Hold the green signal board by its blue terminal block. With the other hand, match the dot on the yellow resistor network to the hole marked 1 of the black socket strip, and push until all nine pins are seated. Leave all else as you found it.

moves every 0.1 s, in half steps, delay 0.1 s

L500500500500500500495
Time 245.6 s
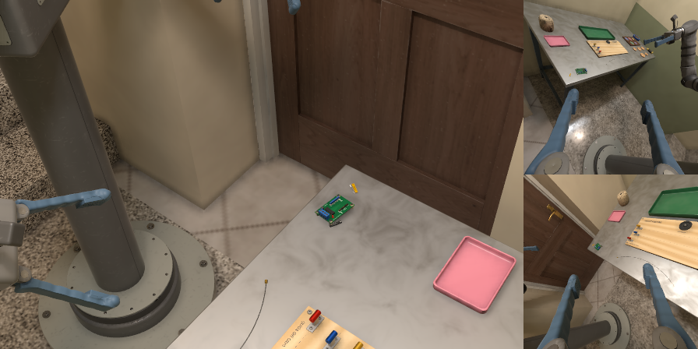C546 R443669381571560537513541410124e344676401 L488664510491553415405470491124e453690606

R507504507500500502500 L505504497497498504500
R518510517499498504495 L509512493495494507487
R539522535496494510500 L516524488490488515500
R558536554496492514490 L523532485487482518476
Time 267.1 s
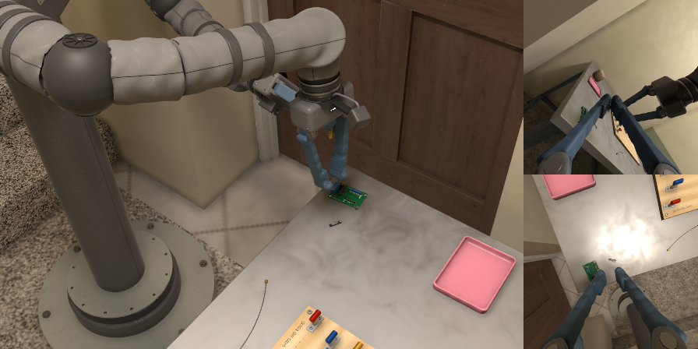C546 R517705441505599488427495432019e439625416 L521700468568497427450424458001e434707589

R490434523567502523500 L471462453544496436500
R494436525562498516500 L468460457541496436500
R497446522551498510500 L466458458539496433500
R499460516539498508500 L466458460537496433500e523480483
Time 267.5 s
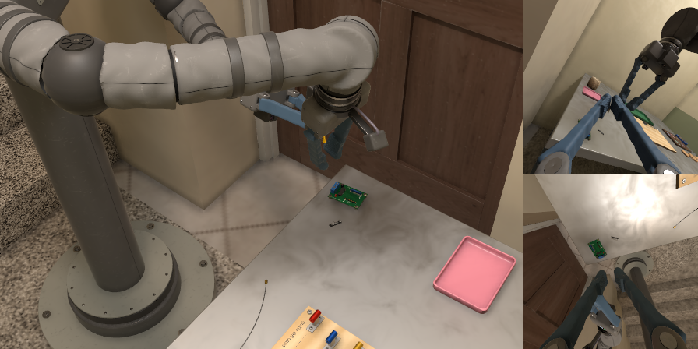C546 R515695444491597522426509433015e439625416 L517694461567491427431457442001e438704585

R500476510 L465456462537496435500e528476486
R499490504510500502500 L469460467534496441500
L474466474528496452500
L481476481520498465500
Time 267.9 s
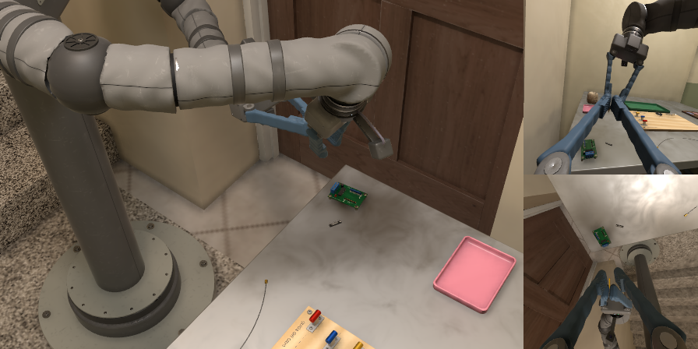C546 R515690446487591539426517435015e440626417 L511687454564483425424500435001e442701582

L488486488
hold
L498498498500500498500
hold
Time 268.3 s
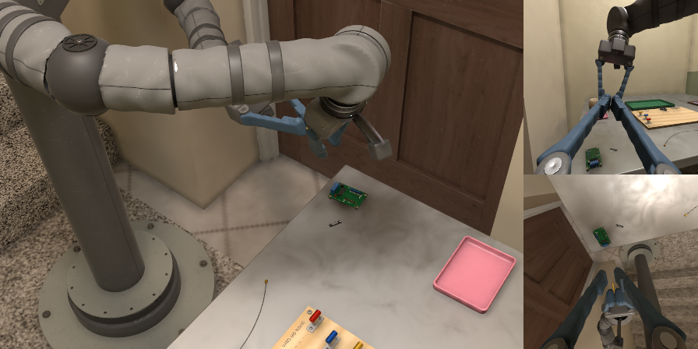C546 R515690446488591539426518435015e439626416 L508684452562479424426517435001e444699581

hold
R495502507
R490504513
R485506518
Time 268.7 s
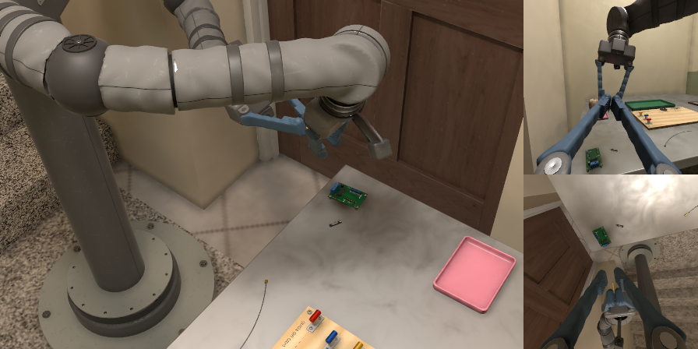C546 R514690446488591539426518435015e439626416 L508684452562479424426517435001e444699581

R485506518
R488506514
R490504511
R495502507
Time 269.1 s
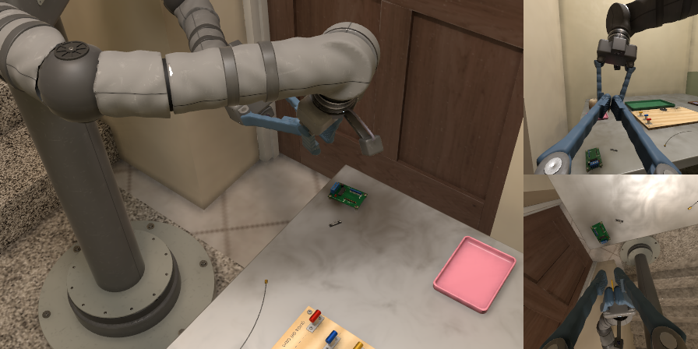C546 R512691449488591539426518435015e437627414 L508684452562479424426517435001e444699581

hold
hold
R500500500500500502485
hold
hold
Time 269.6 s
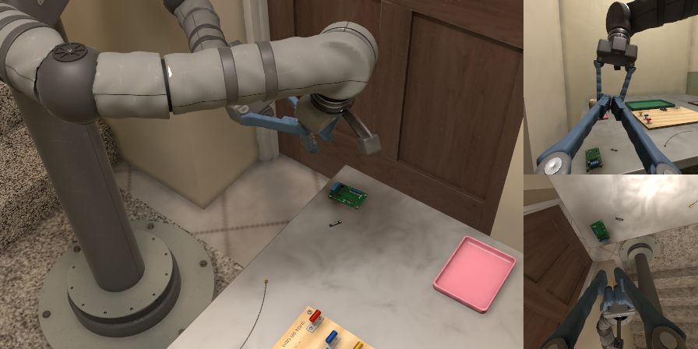C546 R511691450488591539426518435015e437627414 L508684452562479424426517435001e444699581

hold
hold
hold
hold
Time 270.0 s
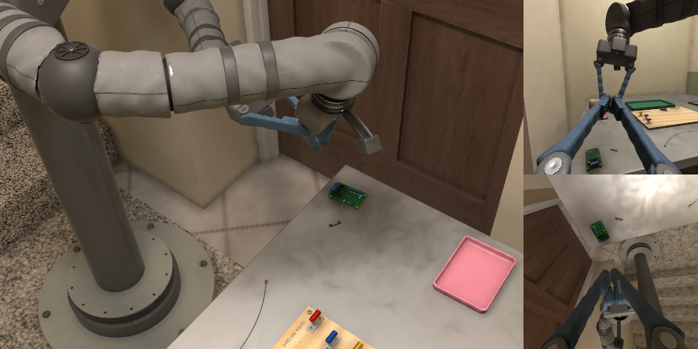C546 R511691450487591539426517435001e437627414 L508684452562479424426517435001e444699581

hold
L500502500500500500510
hold
hold
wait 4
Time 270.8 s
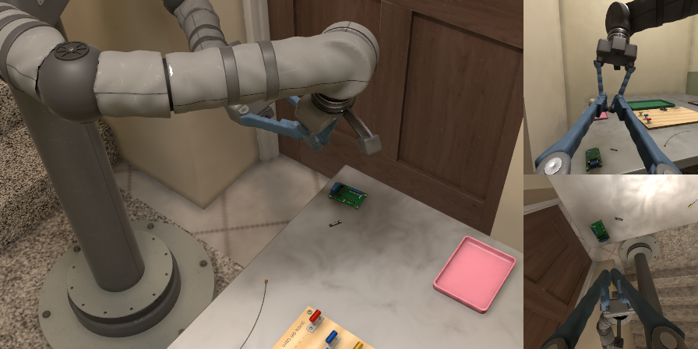C546 R512691450487591539426517435001e437627414 L508684452562479424426517435016e444699581

hold
L491498509
R500502498 L485500518502500502506
R506512491493498495500 L489514520505494509500
R512526478481498491500 L503534519507488517510
R521550459466496485500 L519560509512482526500
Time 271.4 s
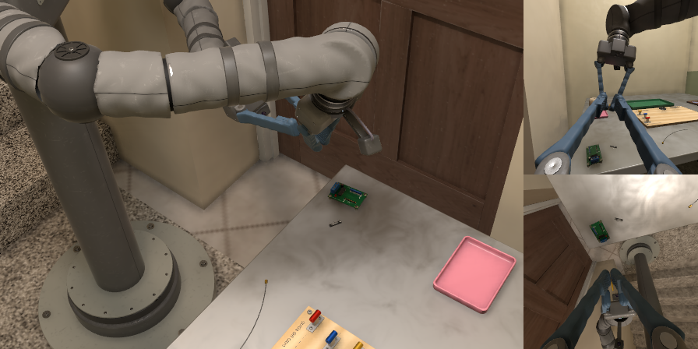C546 R512692449488592538426517435001e437627414 L507684454563481425427517434020e443700583

R531566444453494478500 L530580505515478535505
R542578436442488471500 L536596502518472541500
R551580435437484464500 L534604501519470546503
R557572448440476456500 L528602504519470546500
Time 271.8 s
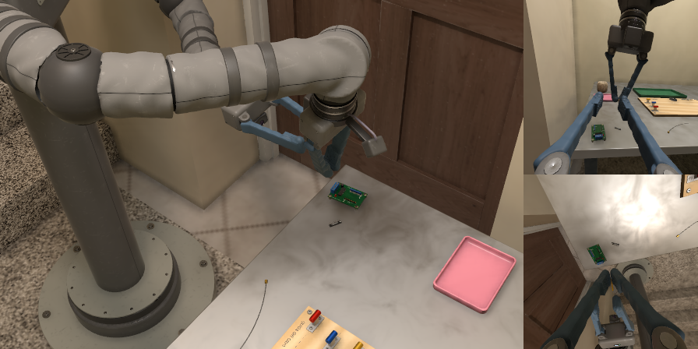C546 R515700442495598519429510430001e437627414 L510694455572496431431510428031e441701580

R560560467449472451500 L521594505518474541500
R551542484462472458500 L513574506515480535500
R537526494475478468500 L507554505510484524500
R523512497487488482500 L503530505506490515500
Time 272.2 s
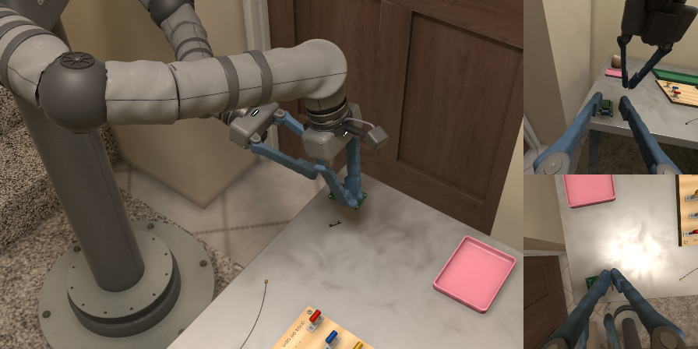C546 R526713434523596484443500418001e436631413 L515713456580524446444501417034e437701571

L502514502503496507503
R504502501498498498500 L502504500502498502503
L500500500502500500503
L498500500500500500503
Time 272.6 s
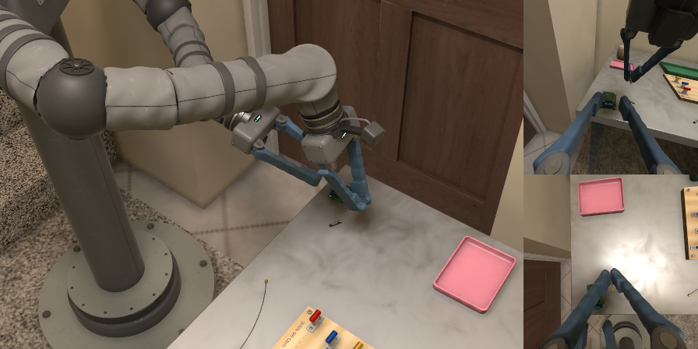C546 R529715434532593480447500415001e436632412 L516717457581531450447500415034e436701568

L500500500
hold
hold
hold
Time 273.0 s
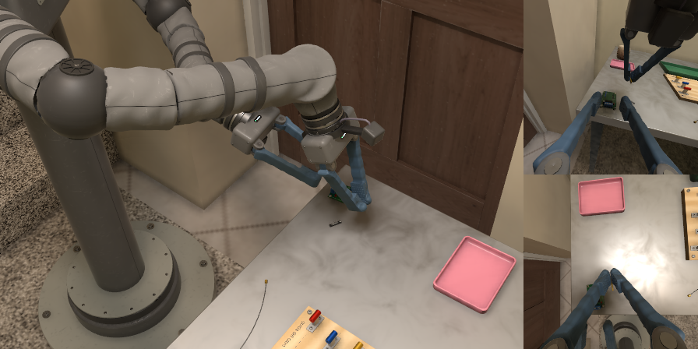C546 R529715434532593480447500415001e436632412 L516717456581531450447500415037e436701568

L507508497500500500497
L515518492
L522526489
L527528486
